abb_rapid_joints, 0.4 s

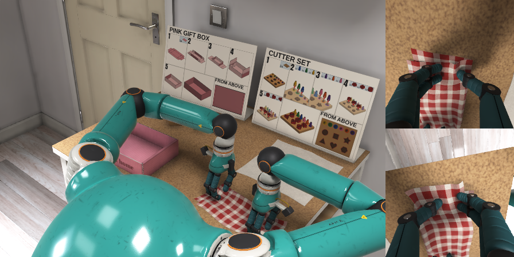R joints 109 60 -69 126 93 -91 -83, 400 -101 18, -1 0 -100, -99 12 1, 27, tips 0 -23 145, 12 21 146, -12 22 146. L joints 112 56 -72 113 -88 90 75, 456 88 18, -1 1 -100, 99 -12 -1, 27, tips 0 22 146, 12 -22 147, -12 -22 146. Torso joints 342. Base. Camera -402 -522 897, 65 55 -53, 65 -76 0
T_ROB_R: MoveAbsJ [108.7,60.4,-69.0,126.1,92.6,-90.6,-82.8], vmax, fine, tool0;
T_ROB_R: g_MoveTo 27.0;
T_ROB_R: Set_thumb [0.0,-22.7,145.3];
T_ROB_R: Set_index [11.5,21.2,146.5];
T_ROB_R: Set_middle [-11.5,21.6,146.4];
T_ROB_L: MoveAbsJ [111.6,56.5,-72.0,113.3,-87.5,90.0,75.2], vmax, fine, tool0;
T_ROB_L: g_MoveTo 27.0;
T_ROB_L: Set_thumb [0.0,21.9,145.7];
T_ROB_L: Set_index [11.5,-22.2,146.8];
T_ROB_L: Set_middle [-11.5,-22.2,146.4];
Set_torso [342.1];
Set_base [0.0,0.0,0.0];

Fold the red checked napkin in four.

T_ROB_R: MoveAbsJ [108.8,60.0,-69.0,126.3,92.7,-90.7,-80.4], vmax, fine, tool0;
T_ROB_R: g_MoveTo 28.0;
T_ROB_R: Set_thumb [0.0,-23.0,145.3];
T_ROB_R: Set_index [11.5,24.0,147.4];
T_ROB_R: Set_middle [-11.5,22.4,146.7];
T_ROB_L: MoveAbsJ [111.5,56.5,-72.0,112.6,-87.6,90.0,73.3], vmax, fine, tool0;
T_ROB_L: g_MoveTo 28.3;
T_ROB_L: Set_thumb [0.0,23.2,146.1];
T_ROB_L: Set_index [11.5,-21.3,147.3];
T_ROB_L: Set_middle [-11.5,-22.1,146.3];
Set_base [0.0,0.2,0.0];
